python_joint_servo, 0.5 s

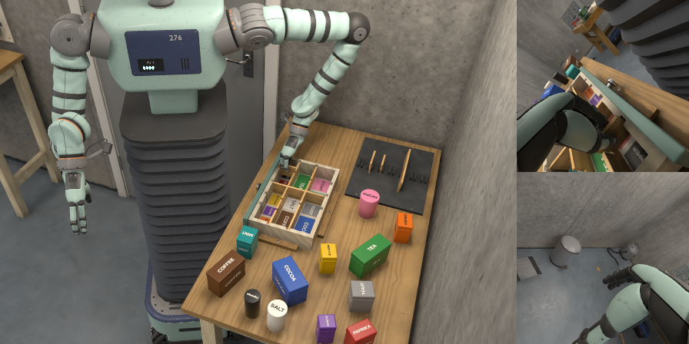R joints 18 13 -9 125 53 -129 66, 426 -192 265, 0 0 -100, 100 0 0, 81, tips 13 -10 103, 18 89 104, 3 90 105. L joints -28 86 -61 122 97 31 -72, 64 349 56, 2 2 -100, -85 53 -1, 1, tips 13 -32 105, 17 -47 105, 4 -46 106. Torso joints 410. Base. Camera 1251 149 1136, -73 6 -68, 8 100 1
right.servo_j([0.313, 0.233, -0.162, 2.178, 0.931, -2.257, 1.154])
right.gripper.move(0.081)
right.move_thumb(0.013, -0.010, 0.103)
right.move_index(0.018, 0.089, 0.104)
right.move_middle(0.003, 0.090, 0.105)
left.servo_j([-0.481, 1.506, -1.071, 2.124, 1.689, 0.548, -1.261])
left.gripper.move(0.001)
left.move_thumb(0.013, -0.032, 0.105)
left.move_index(0.017, -0.047, 0.105)
left.move_middle(0.004, -0.046, 0.106)
torso.move(0.410)
base.move(0.000, 0.000, 0.000)

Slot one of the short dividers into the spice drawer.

left.servo_j([-0.475, 1.494, -1.073, 2.112, 1.693, 0.541, -1.264])
left.move_thumb(0.012, -0.041, 0.102)
left.move_index(0.017, -0.042, 0.103)
left.move_middle(0.004, -0.042, 0.104)
